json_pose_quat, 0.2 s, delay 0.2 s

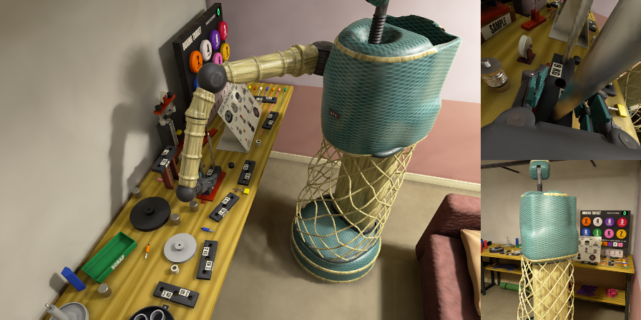R 675 -306 80, -67 -54 -51, -63 77 0, 55. Base. Camera 1043 709 1194, -35 -64 -69, -84 54 -7
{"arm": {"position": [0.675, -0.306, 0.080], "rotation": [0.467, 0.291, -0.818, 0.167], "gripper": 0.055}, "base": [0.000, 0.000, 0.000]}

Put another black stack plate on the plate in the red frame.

{"arm": {"position": [0.674, -0.306, 0.080], "rotation": [0.465, 0.293, -0.819, 0.166], "gripper": 0.076}}
